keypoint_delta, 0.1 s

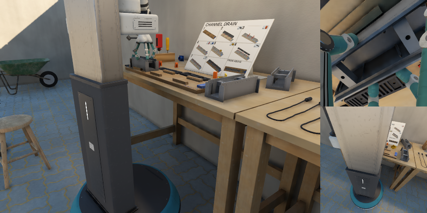R -102 160 1373, -2 100 -1, 85 3 53, 72, tips 0 -47 147, 99 -30 141, 26 34 146, -25 34 146, -104 -34 137. Base. Camera 1100, 0 34 94, 100 1 0

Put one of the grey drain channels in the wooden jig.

R499498501498501496505501501t500501500i499500500m500501500r499500500l500500500
